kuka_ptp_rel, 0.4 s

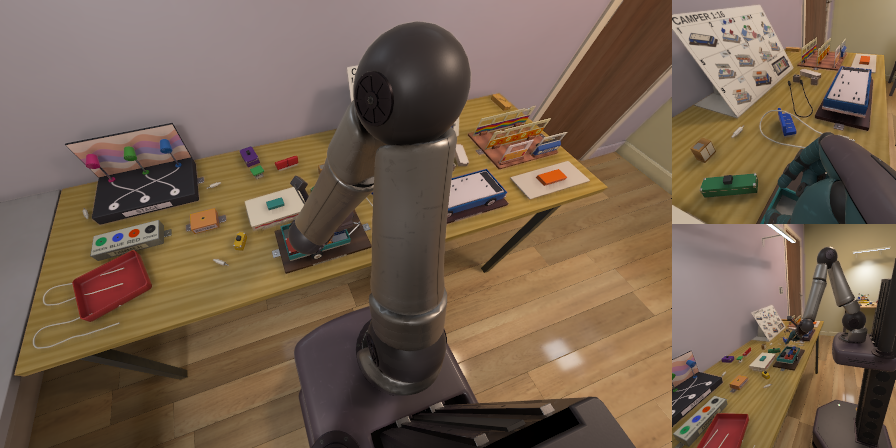R joints 3 26 26 138 76 -55 27, 454 3 111, 62 11 -78, 16 -99 -1, 13, tips 15 27 124, 15 67 125, 6 43 74, -10 41 66, -22 39 59. Torso joints 660. Base. Camera 8 132 733, 52 -18 -83, -32 -95 0

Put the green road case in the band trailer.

PTP_REL {A1 6.99, A2 4.26, A3 -5.82, A4 -9.59, A5 -11.02, A6 14.56, A7 -15.60}
